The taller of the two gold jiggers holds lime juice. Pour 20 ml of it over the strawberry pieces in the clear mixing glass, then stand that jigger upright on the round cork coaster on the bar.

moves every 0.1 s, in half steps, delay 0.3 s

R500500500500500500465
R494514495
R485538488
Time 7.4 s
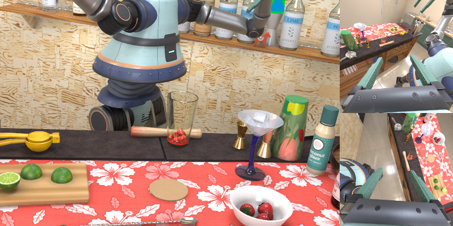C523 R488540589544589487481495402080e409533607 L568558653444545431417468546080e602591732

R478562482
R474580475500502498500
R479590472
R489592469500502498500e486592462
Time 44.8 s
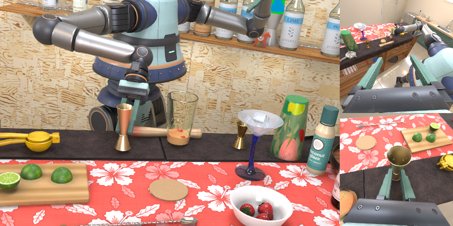C523 R484630523490570429401500515021e420577575 L568558653444545431417468546080e602591732

R500512500
R500498500
hold
R498500500
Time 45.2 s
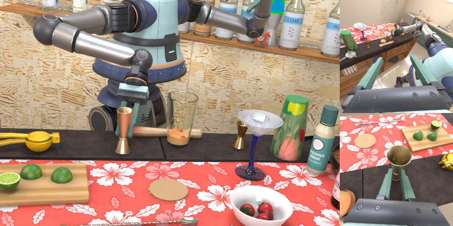C523 R484632523490569429401500515021e421578575 L568558653444545431417468546080e602591732

hold
hold
hold
hold
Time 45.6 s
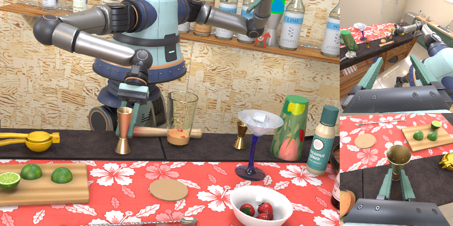C523 R484632523490570429401500514021e420578575 L568558653444545431417468546080e602591732

R500500500500500500540
R500500500500500500540
R500500500500500500540
R500500500500500500540
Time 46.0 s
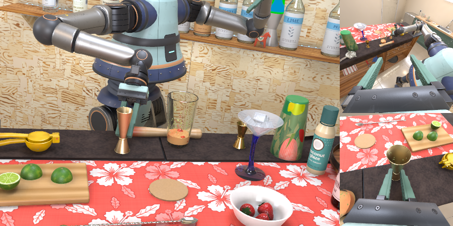C523 R484632523490570429401500514021e420578575 L568558653444545431417468546080e602591732

R500500500500500500535
hold
hold
hold
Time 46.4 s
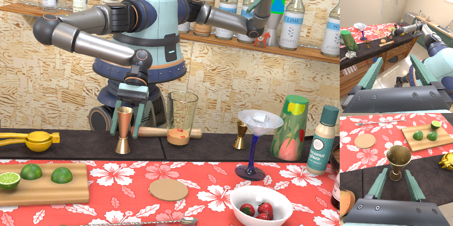C523 R484632523490570429401500514050e420578575 L568558653444545431417468546080e602591732

hold
hold
R502498502
R502488516
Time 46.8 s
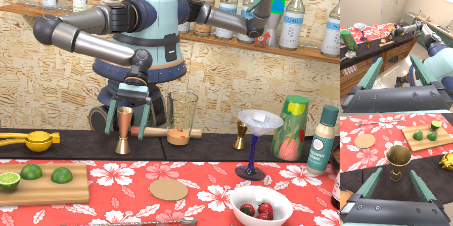C523 R484632523490570429401500514080e420578575 L568558653444545431417468546080e602591732

R505476533
R509466549
R514462564
R523458575496500502500
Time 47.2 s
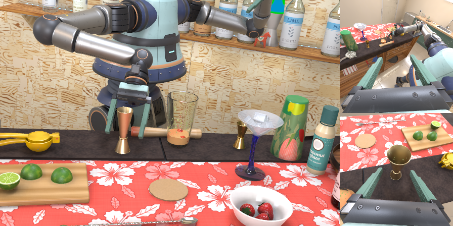C523 R484631524490570429401500514080e420578575 L568558653444545431417468546080e602591732

R530460583492498501500
R543466587490496501500
R552476582490498501500e597478458
R552488564492498501500e602456462
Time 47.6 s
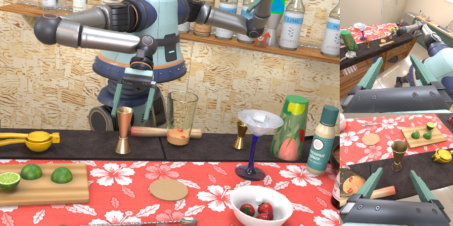C523 R487623537490569428401500514080e422577574 L568558653444545431417468546080e602591732

R544494539492498501500e591442477
R539498530492498501500e586440487
R539500530492498501500e591446495
R559506530488496501500e618452502
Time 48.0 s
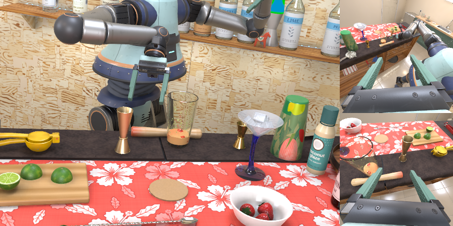C523 R497617554491562422401500512080e440572566 L568558653444545431417468546080e602591732

R580514528482494502500e649462515
R586524509478494504500e640484522
R574530483478494502500
R546528464486496501500
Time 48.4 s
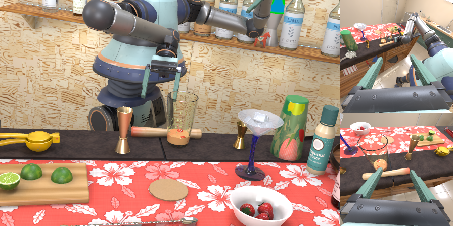C523 R505616559492557418401500510080e462560565 L568558653444545431417468546080e602591732

R518524458494496501500
R505514470
R501506490
hold
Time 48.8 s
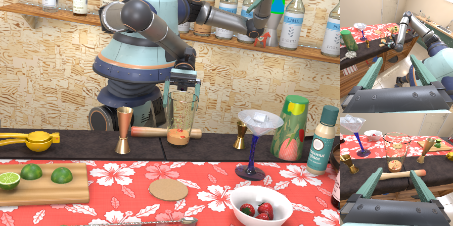C523 R521621559494542409400500507080e484560568 L568558653444545431417468546080e602591732

R500500500
hold
hold
hold
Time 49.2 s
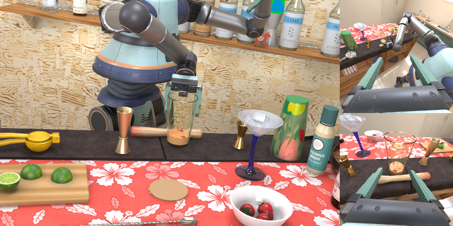C523 R523624554495541409400499505080e483561568 L568558653444545431417468546080e602591732

hold
hold
hold
hold
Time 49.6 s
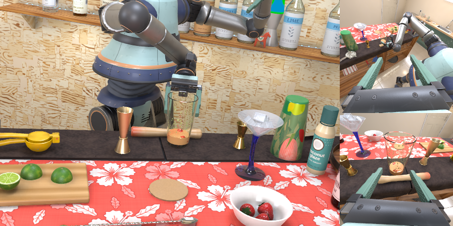C523 R523624554495541409400499505080e483560568 L568558653444545431417468546080e602591732

hold
hold
hold
hold
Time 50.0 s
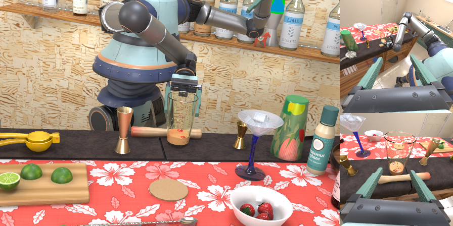C523 R523624554495541409400499505080e483560568 L568558653444545431417468546080e602591732

hold
hold
hold
hold
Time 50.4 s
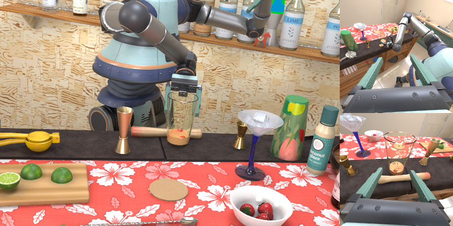C523 R523624554495541409400499505080e483560568 L568558653444545431417468546080e602591732

hold
hold
hold
hold
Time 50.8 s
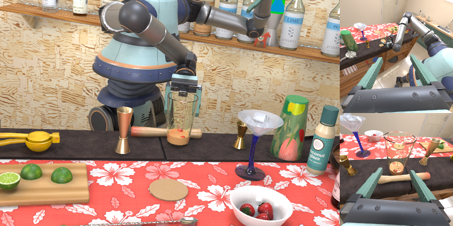C523 R523624554495541409400499505080e483560568 L568558653444545431417468546080e602591732

hold
hold
hold
hold
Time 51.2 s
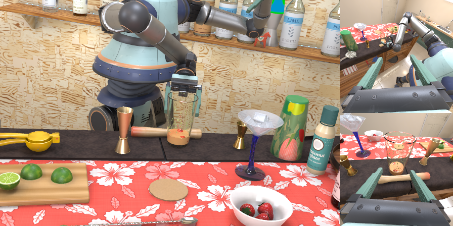C523 R523624554495541409400499505080e483560568 L568558653444545431417468546080e602591732

hold
R499506490
R498512476
R496518463
